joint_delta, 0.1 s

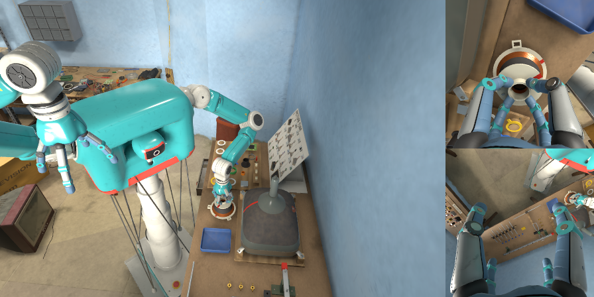R joints 133 68 -86 87 133 -113 -7, 365 -245 1418, 0 0 -100, 48 88 1, 126, tips 0 -73 123, 72 0 123, 0 72 123, -72 0 123. L joints 20 55 -66 127 -142 82 8, 227 256 795, 0 1 -100, 43 -90 -1, 30, tips 0 22 122, 23 0 122, 0 -22 122, -21 0 122. Torso joints 538. Base. Camera 894 -271 1806, -61 48 -63, 63 78 -1

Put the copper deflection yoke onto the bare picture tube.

R500501500500500500499500 L536501511550539552498485t500480489i471500482m500528483r528500483 B500500500
